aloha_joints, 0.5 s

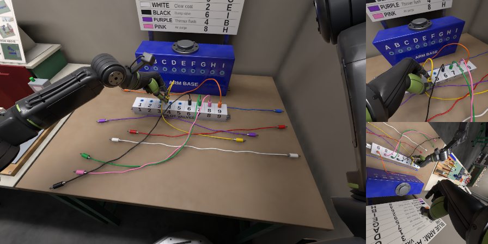R joints 118 10 -47 26 76 -103 -120, 634 -163 476, 80 -2 -60, -39 75 -54, 15, tips 15 26 124, 15 68 125, 7 43 74, -10 40 66, -22 40 59. L joints 75 29 -71 90 69 -56 55, 563 -14 118, -13 -48 -87, -97 26 0, 1, tips 15 -36 125, 16 -59 126, 6 -45 62, -10 -43 56, -22 -42 50. Torso joints 389. Base. Head -8 49. Camera 101 -11 505, 65 -9 -75, -14 -99 0
[1.310, 0.499, -1.244, 1.573, 1.196, -0.969, 0.960, 0.01, 0.015, -0.036, 0.125, 0.016, -0.059, 0.126, 0.006, -0.045, 0.062, -0.010, -0.043, 0.056, -0.022, -0.042, 0.050, 2.066, 0.177, -0.813, 0.461, 1.331, -1.800, -2.100, 0.15, 0.015, 0.026, 0.124, 0.015, 0.068, 0.125, 0.007, 0.043, 0.074, -0.010, 0.040, 0.066, -0.022, 0.040, 0.059, 0.389, 0.000, 0.000, 0.000, -0.140, 0.847]

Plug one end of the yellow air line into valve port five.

[1.238, 0.339, -1.193, 1.282, 1.347, -0.778, 0.807, 0.00, 0.019, -0.064, 0.112, 0.021, -0.030, 0.113, 0.006, -0.045, 0.063, -0.010, -0.043, 0.056, -0.021, -0.042, 0.051, 2.064, 0.179, -0.812, 0.468, 1.332, -1.801, -2.096, 0.15, 0.015, 0.026, 0.124, 0.015, 0.068, 0.125, 0.006, 0.044, 0.074, -0.010, 0.040, 0.066, -0.022, 0.040, 0.059, 0.389, 0.000, 0.000, 0.000, -0.140, 0.847]
